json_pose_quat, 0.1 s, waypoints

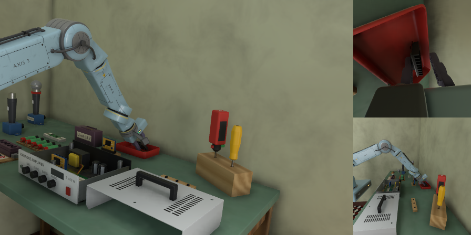R 789 59 25, 64 -1 -77, 77 0 64, 34. Base. Camera -45 -663 352, 82 55 -18, 57 -82 10
{"arm": {"position": [0.789, 0.059, 0.025], "rotation": [0.242, 0.665, 0.665, 0.238], "gripper": 0.034}, "base": [0.000, 0.000, 0.000]}

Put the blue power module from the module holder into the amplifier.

{"arm": {"position": [0.780, 0.059, 0.036], "rotation": [0.236, 0.667, 0.666, 0.236]}}
